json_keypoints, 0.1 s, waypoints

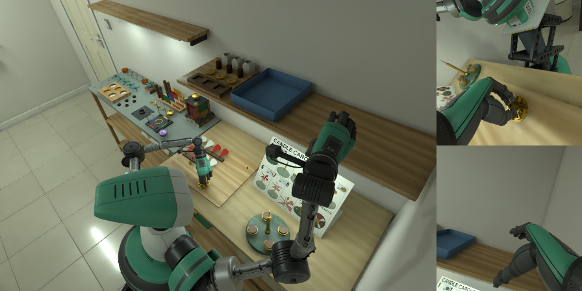R 465 -303 676, 63 44 -64, 73 -4 68, 96, tips 15 -12 123, 21 106 124, 4 106 125, -13 107 122, -28 104 102. L 404 243 44, 0 0 -100, 50 87 0, 12, tips 15 -33 125, 23 -59 126, 6 -60 126, -10 -40 66, -21 -39 60. Base. Camera -23 -514 1133, 43 58 -70, 75 -66 -9
{"right": {"points": [389.7, -355.8, 753.0, 422.9, -300.0, 636.6, 507.4, -305.2, 715.9], "thumb": [15.0, -12.0, 123.1], "index": [21.1, 105.7, 124.2], "middle": [4.0, 106.4, 125.3], "ring": [-12.5, 106.7, 121.6], "little": [-28.2, 104.4, 102.2]}, "left": {"points": [403.4, 242.7, 164.5, 411.6, 256.5, 44.5, 395.6, 228.7, 44.5], "thumb": [15.4, -32.7, 124.6], "index": [23.5, -59.2, 125.9], "middle": [6.3, -60.3, 125.6], "ring": [-9.8, -40.3, 65.9], "little": [-21.3, -39.3, 59.5]}, "base": [0.0, 0.0, 0.000]}

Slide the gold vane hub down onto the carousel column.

{"right": {"points": [390.2, -356.2, 752.7, 423.3, -299.5, 636.7, 507.9, -305.5, 715.9], "index": [21.1, 105.6, 124.3], "middle": [3.9, 106.3, 125.3], "ring": [-12.6, 106.7, 121.6]}, "left": {"points": [402.7, 242.9, 164.2, 410.9, 254.6, 44.2, 396.6, 230.1, 44.2], "thumb": [15.4, -31.4, 124.6], "index": [23.4, -54.3, 125.9], "middle": [6.3, -55.8, 125.6], "little": [-21.0, -39.0, 60.1]}, "base": [-0.1, 0.0, 0.000]}
